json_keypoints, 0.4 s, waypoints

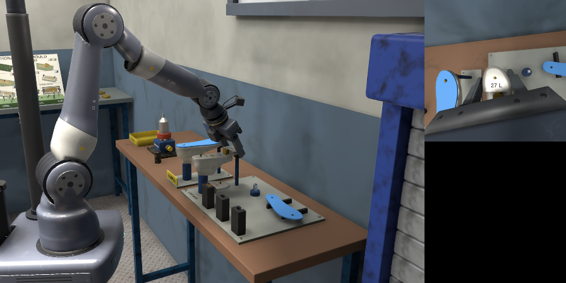R 497 263 986, 41 33 -85, 61 -79 -2, 55. Base. Camera 367 -964 1389, 5 96 -29, 100 -5 0
{"arm": {"points": [447.7, 223.8, 1088.2, 474.2, 293.1, 986.8, 519.6, 233.7, 985.6]}, "base": [0.0, 0.0, 0.000]}

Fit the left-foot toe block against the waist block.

{"arm": {"points": [446.6, 223.3, 1082.1, 475.9, 288.6, 980.4, 515.3, 237.1, 979.4]}}
